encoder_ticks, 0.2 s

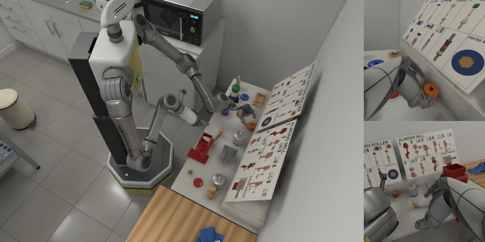R joints 10 29 -60 135 -31 -100 128, 474 -129 951, 56 39 -73, 57 -82 -1, 48, tips 11 7 134, 16 94 136, 7 47 80, -11 43 71. L joints 45 11 -67 65 -14 -58 147, 765 -58 856, 52 -53 -67, -72 -70 0, 41, tips 12 -11 134, 17 -90 135, 7 -47 80, -11 -43 71. Torso joints 798. Base. Camera 406 -941 2064, -3 58 -81, 100 5 -1
2158,2376,1371,3580,1695,911,3500,48,11,7,134,16,94,136,7,47,80,-11,43,71,2561,2168,1287,2791,1890,1391,3725,41,12,-11,134,17,-90,135,7,-47,80,-11,-43,71,798,0,0,2048

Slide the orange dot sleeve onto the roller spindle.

2158,2376,1370,3580,1695,912,3500,48,11,7,134,16,94,136,6,47,79,-11,43,71,2570,2137,1283,2716,1878,1431,3746,35,13,-14,134,17,-85,135,7,-47,79,-11,-43,70,798,0,0,2048
